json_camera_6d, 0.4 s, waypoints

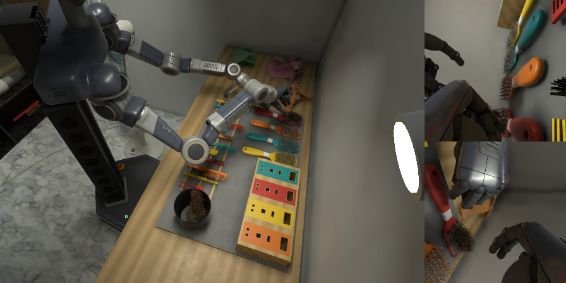R 314 -142 1028, 69 57 44, 24 -76 60, 46, tips 15 16 125, 24 77 125, 6 78 125, -10 40 66, -21 39 59. L 266 -163 1167, 68 48 55, -31 -49 82, 0, tips 21 -44 80, 18 -45 124, 6 -44 74, -10 -40 66, -22 -38 60. Base. Camera 850, 4 -63 -78
{"right": {"position": [0.314, -0.142, 1.028], "rotation": [-0.682, 0.308, 0.663, 0.241, -0.761, 0.602], "gripper": 0.046, "thumb": [0.015, 0.016, 0.125], "index": [0.024, 0.077, 0.125], "middle": [0.006, 0.078, 0.125], "ring": [-0.010, 0.040, 0.066], "little": [-0.021, 0.039, 0.059]}, "left": {"position": [0.266, -0.163, 1.167], "rotation": [-0.659, 0.729, 0.185, -0.311, -0.487, 0.816], "gripper": 0.000, "thumb": [0.021, -0.044, 0.080], "index": [0.018, -0.045, 0.124], "middle": [0.006, -0.044, 0.074], "ring": [-0.010, -0.040, 0.066], "little": [-0.022, -0.038, 0.060]}, "base": [0.000, 0.000, 0.000]}

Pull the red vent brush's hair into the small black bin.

{"right": {"position": [0.375, -0.163, 1.120], "rotation": [-0.662, 0.377, 0.647, 0.180, -0.759, 0.626], "gripper": 0.046, "thumb": [0.015, 0.016, 0.125], "index": [0.024, 0.078, 0.125], "middle": [0.006, 0.078, 0.125], "ring": [-0.010, 0.040, 0.066], "little": [-0.021, 0.039, 0.059]}, "left": {"position": [0.266, -0.163, 1.167], "rotation": [-0.659, 0.729, 0.185, -0.310, -0.487, 0.816], "gripper": 0.000, "thumb": [0.022, -0.044, 0.080], "index": [0.017, -0.047, 0.124], "middle": [0.006, -0.044, 0.074], "ring": [-0.010, -0.040, 0.067], "little": [-0.022, -0.038, 0.060]}, "base": [0.000, 0.000, 0.000]}
